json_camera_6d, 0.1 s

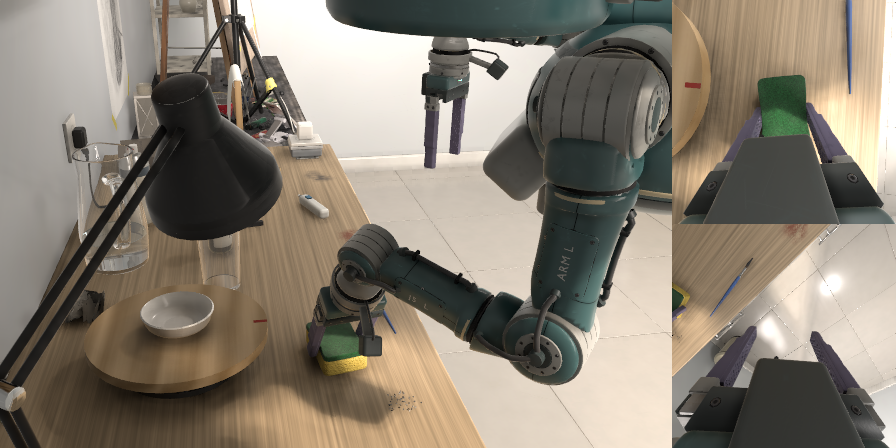R 182 -120 1153, 0 91 41, 58 -33 74, 80. L 0 172 977, -17 59 79, 94 -13 30, 59. Camera 580, 0 -91 -41
{"right": {"position": [0.182, -0.120, 1.153], "rotation": [-0.813, -0.243, 0.529, 0.582, -0.333, 0.742], "gripper": 0.080}, "left": {"position": [0.000, 0.172, 0.977], "rotation": [-0.282, -0.794, 0.539, 0.945, -0.132, 0.300], "gripper": 0.059}}

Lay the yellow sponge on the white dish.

{"right": {"position": [0.182, -0.120, 1.153], "rotation": [-0.813, -0.243, 0.529, 0.582, -0.333, 0.742], "gripper": 0.080}, "left": {"position": [0.000, 0.170, 0.976], "rotation": [-0.283, -0.793, 0.540, 0.945, -0.132, 0.300], "gripper": 0.058}}
